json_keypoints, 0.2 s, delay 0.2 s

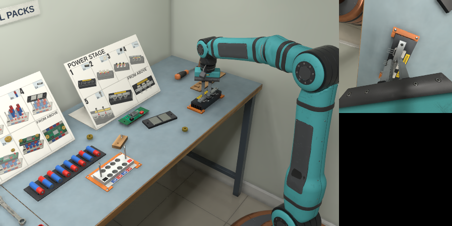R 614 233 62, 0 0 -100, 23 97 0, 15. Camera -718 566 850, 83 -10 -55, -13 -99 -1
{"arm": {"points": [614.0, 232.5, 182.2, 610.3, 215.5, 62.2, 618.4, 249.6, 62.2]}}

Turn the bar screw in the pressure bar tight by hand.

{"arm": {"points": [613.9, 232.6, 182.2, 625.9, 219.5, 62.2, 602.4, 245.5, 62.1]}}
